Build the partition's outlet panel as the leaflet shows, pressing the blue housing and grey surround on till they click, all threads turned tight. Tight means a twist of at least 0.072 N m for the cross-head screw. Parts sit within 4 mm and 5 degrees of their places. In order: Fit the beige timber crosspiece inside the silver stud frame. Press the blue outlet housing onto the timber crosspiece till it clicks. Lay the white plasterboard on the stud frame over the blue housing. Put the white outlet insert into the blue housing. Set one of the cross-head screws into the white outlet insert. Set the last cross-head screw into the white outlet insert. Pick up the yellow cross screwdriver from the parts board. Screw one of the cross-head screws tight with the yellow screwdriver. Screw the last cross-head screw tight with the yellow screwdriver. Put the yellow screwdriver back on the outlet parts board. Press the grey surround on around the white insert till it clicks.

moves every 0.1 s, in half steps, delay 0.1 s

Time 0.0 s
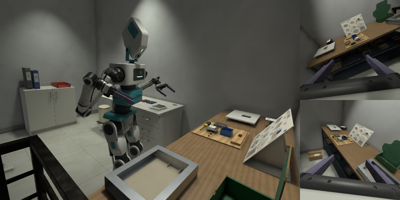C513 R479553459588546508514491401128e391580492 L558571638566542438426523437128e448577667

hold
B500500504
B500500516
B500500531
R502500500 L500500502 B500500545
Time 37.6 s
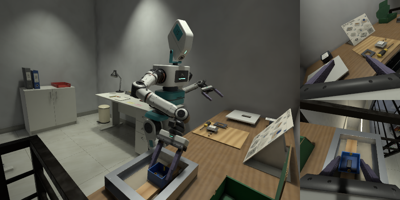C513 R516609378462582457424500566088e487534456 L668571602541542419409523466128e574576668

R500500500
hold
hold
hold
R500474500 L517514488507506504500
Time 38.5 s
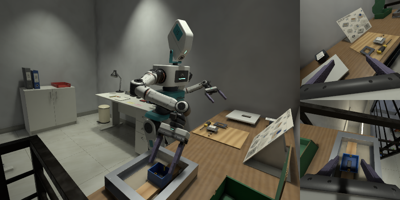C513 R518598379465582456422500562088e485531456 L675577597529553421405521479128e591573674

R585422525498464501500 L580560460539532507500
R574440524498468501500 L568548473532526504500
R557454520498474501500 L553536486524518502500
R547460518498476501500 L546530488522516501500
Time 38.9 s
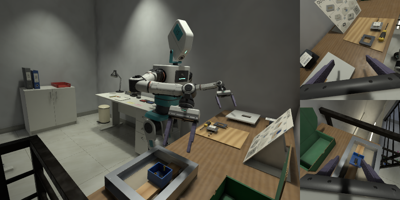C513 R534580383476581446409500541088e484527456 L692590588507575434402516508128e627557675

R547462518498476500500 L547530491521516499500
R543462519498478500500 L547528501519516498500
R537460519498478500500 L545522511519514498500e547488458
R537460519498478500500e498484500 L546520513517514496500e537520447
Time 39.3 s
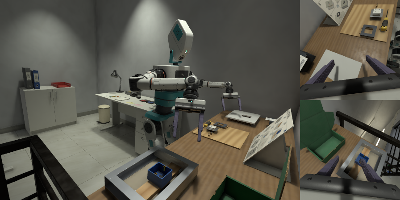C513 R544571387486580441403500523088e485525455 L702597587499585447404513523128e644543669

R537462519498478501500 L543522510517516498500
R549448528498468501500 L550522531526520496500
R566428543498454500500 L562518566535528492500
R565424547496452499500 L564512594540534489500
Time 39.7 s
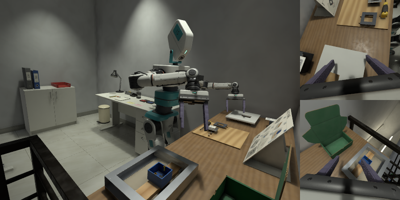C513 R554561393498579438400500503088e484522455 L712602592494592462408510538128e652547656

R554436540496460499500 L559506605542534488500
R537456527498472500500 L547506585538530487500
R521476515499482498500 L532510553530524487500
R510490509 L519516525519516490500
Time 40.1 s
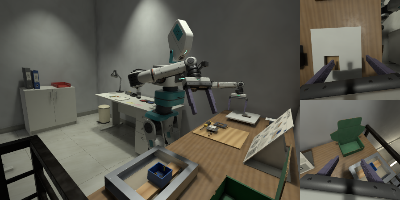C513 R565547401517577438404499473088e484520455 L725603612495600491421502561128e659543647

R501498502500498500500 L506518508508508494500
L502514500
hold
hold
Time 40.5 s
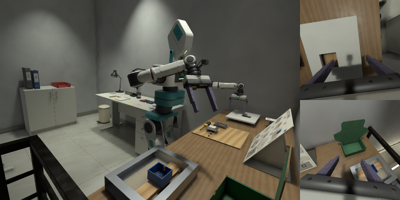C513 R567546402520576439405500469088e483519455 L727607615500600500426500567128e659543647

hold
hold
L502512499
R500500500 L505522497
L505524497
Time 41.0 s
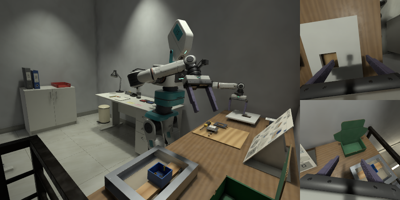C513 R567546402520576439405500469088e483519455 L727608615500600500426500567128e659543646

L502520499
L500516500
L500510500
hold
